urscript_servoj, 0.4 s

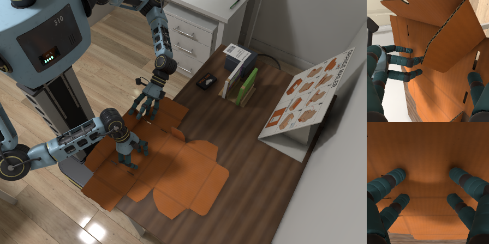R joints 35 26 -67 105 26 -87 -26, 435 -60 824, 30 2 -95, -4 100 0, 50, tips 18 -33 131, 19 33 131, -19 33 131, -19 -33 131. L joints 14 59 -47 115 98 -46 -68, 354 85 878, 2 -81 -59, -1 59 -81, 112, tips 19 77 126, 19 -62 132, -19 -62 132, -19 62 132. Torso joints 745. Base. Camera 819 -337 1776, -29 46 -84, 83 56 1
servoj([0.6061, 0.4599, -1.1613, 1.8300, 0.4614, -1.5125, -0.4615]) # right
rq_move(141) # right
set_thumb([0.018, -0.033, 0.131]) # right
set_index([0.019, 0.033, 0.131]) # right
set_middle([-0.019, 0.033, 0.131]) # right
set_ring([-0.019, -0.033, 0.131]) # right
servoj([0.2502, 1.0221, -0.8260, 2.0045, 1.7160, -0.8001, -1.1829]) # left
rq_move(0) # left
set_thumb([0.019, 0.077, 0.126]) # left
set_index([0.019, -0.062, 0.132]) # left
set_middle([-0.019, -0.062, 0.132]) # left
set_ring([-0.019, 0.062, 0.132]) # left
set_torso([0.745])
set_base([0.000, 0.000, 0.0000])

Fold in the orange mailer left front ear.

servoj([0.5966, 0.4601, -1.1738, 1.8135, 0.4430, -1.4906, -0.4593]) # right
rq_move(131) # right
set_thumb([0.019, -0.035, 0.132]) # right
set_index([0.019, 0.035, 0.133]) # right
set_middle([-0.019, 0.034, 0.132]) # right
servoj([0.2603, 1.1217, -0.8711, 2.2372, 1.1395, -0.7578, -0.6378]) # left
rq_move(4) # left
set_thumb([0.019, 0.063, 0.131]) # left
set_index([0.019, -0.064, 0.132]) # left
set_middle([-0.019, -0.063, 0.131]) # left
set_ring([-0.019, 0.063, 0.132]) # left
